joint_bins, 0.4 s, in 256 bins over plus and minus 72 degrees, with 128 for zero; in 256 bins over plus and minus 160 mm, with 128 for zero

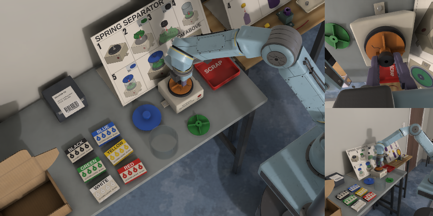R joints -19 36 16 89 -29 66 -73, 543 280 887, 0 1 -100, 100 6 0, 26. Torso joints 411. Camera -222 815 2521, 39 -23 -89, -57 -82 -4

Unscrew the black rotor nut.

142 131 147 128 113 132 53 58 128
